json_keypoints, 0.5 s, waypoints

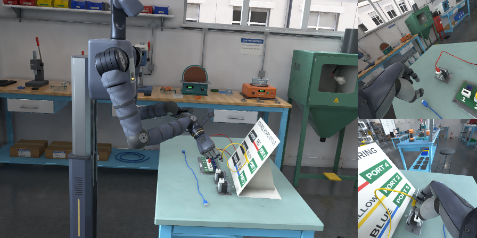R 562 -101 125, 66 7 -75, 9 -100 -2, 4, tips 15 33 124, 15 59 126, 7 45 64, -10 43 56, -22 41 51. L 412 252 148, 28 20 -94, -38 -87 -30, 10, tips 15 -29 124, 15 -64 125, 6 -44 74, -10 -40 66, -21 -39 59. Base. Camera 416 -1629 679, -4 97 -24, 100 5 6
{"right": {"points": [482.7, -109.4, 214.4, 560.9, -88.7, 124.9, 563.1, -112.8, 124.6], "thumb": [15.0, 33.1, 124.1], "index": [15.5, 59.4, 126.2], "middle": [6.6, 45.1, 63.9], "ring": [-10.0, 42.8, 56.2], "little": [-21.7, 41.3, 51.4]}, "left": {"points": [379.2, 228.2, 260.2, 406.8, 239.3, 143.0, 418.2, 265.5, 152.0], "thumb": [14.6, -29.1, 124.3], "index": [15.3, -64.3, 125.2], "middle": [5.9, -43.8, 74.1], "ring": [-10.1, -40.5, 66.1], "little": [-21.4, -39.2, 59.4]}, "base": [0.0, 0.0, 0.000]}

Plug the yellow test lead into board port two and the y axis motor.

{"right": {"points": [450.5, -94.8, 199.0, 528.2, -76.5, 108.8, 530.1, -96.4, 108.6], "thumb": [16.0, 41.6, 122.0], "index": [16.4, 49.8, 123.3], "middle": [6.6, 45.2, 64.0], "ring": [-10.0, 43.2, 55.7], "little": [-21.0, 40.4, 52.3]}, "left": {"points": [373.2, 246.1, 266.2, 377.7, 273.9, 148.5, 395.7, 296.3, 158.5], "thumb": [14.8, -29.2, 124.3], "index": [15.0, -64.6, 125.7], "middle": [5.7, -43.9, 74.4], "ring": [-10.1, -40.5, 66.3], "little": [-20.9, -38.6, 58.6]}}
